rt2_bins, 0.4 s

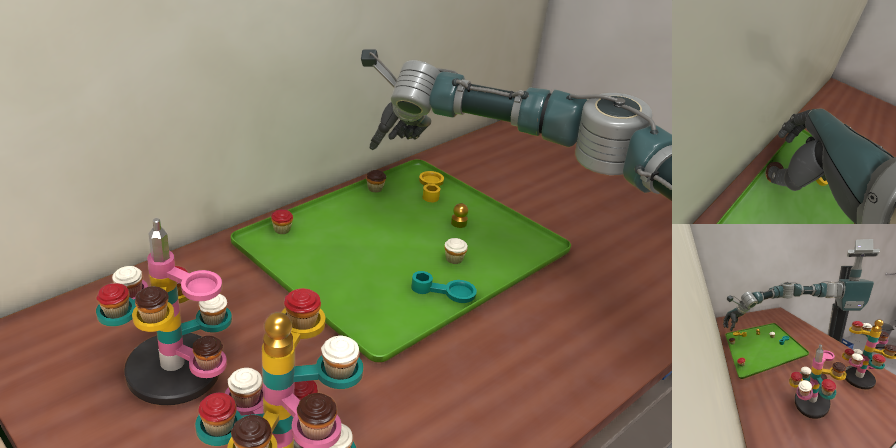R 414 -849 117, 36 -30 -88, -63 -77 0, 48, tips 15 15 124, 24 78 125, 6 78 125, -10 40 66, -22 39 59. Base. Camera 720 417 778, -14 -82 -56, -99 15 4

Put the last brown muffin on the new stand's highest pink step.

0 129 129 128 128 128 128 128 128 128 128 128 128 128 128 128 128 128 128 128 128 128 128 124 124 131
